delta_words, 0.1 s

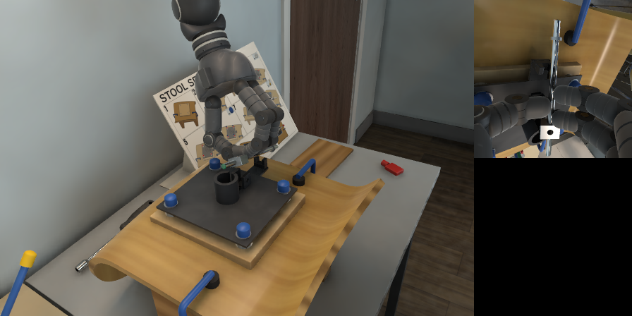R 0 360 564, 29 81 -51, 79 -50 -35, 0, tips 0 -13 159, 15 9 161, -15 9 160. Base. Camera 625, -4 54 84, 100 7 0

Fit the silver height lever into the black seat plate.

R left 1 down 11 near 2 tipnear 2 ccw 1 tipright 2 close 1t500509494i500493497m500492495 B500500500
